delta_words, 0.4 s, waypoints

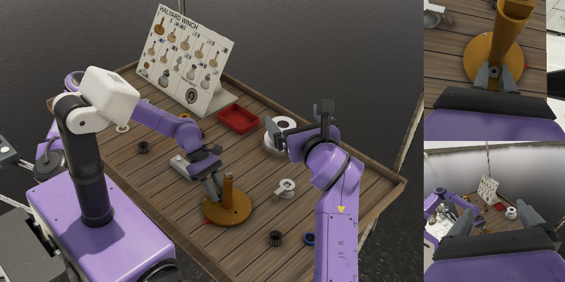R 175 593 742, -19 20 96, 97 -13 22, 94. L 31 1036 927, 47 73 -50, -73 1 -68, 26. Base. Camera 1070, 1 66 75, 100 -1 0

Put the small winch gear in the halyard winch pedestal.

R away 1 L down 4 near 1 tipaway 0 open 17 B500500500
